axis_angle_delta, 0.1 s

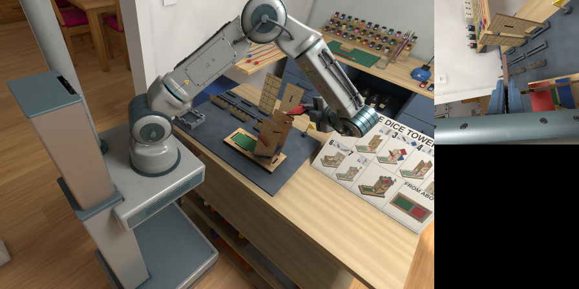R 528 -232 280, 42 77 -48, -3 -52 -85, 5. Base. Camera -187 -489 754, 52 48 -71, 73 -67 9

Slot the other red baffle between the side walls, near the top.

position: -2.6 -3.2 -1.6; rotation: 0.32 -0.80 0.51 4.9; gripper: 0.0
base: 0.0 0.0 0.0
